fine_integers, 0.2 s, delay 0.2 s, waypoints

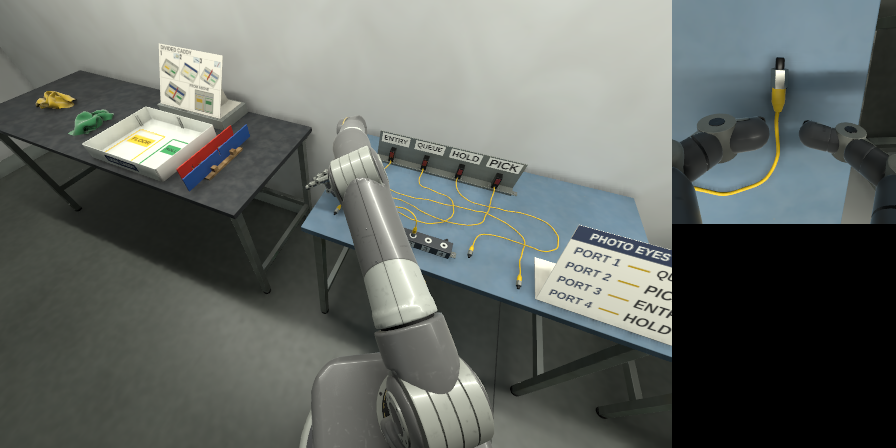R 782 61 59, -6 14 -99, 51 85 9, 22, tips 0 -24 158, 30 125 157, 0 22 160, -30 125 157. Base. Camera 16 149 833, 63 -6 -77, -10 -100 0
78163,6078,5936,-8055,-29348,-1857,2194,0,-2353,15816,3034,12460,15679,0,2172,16035,-3034,12486,15674,0,0,0

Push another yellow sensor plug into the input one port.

77209,6197,3853,-8051,-29363,-1878,2196,0,-2362,15805,3034,12475,15666,0,2178,16027,-3034,12463,15756,41,0,3
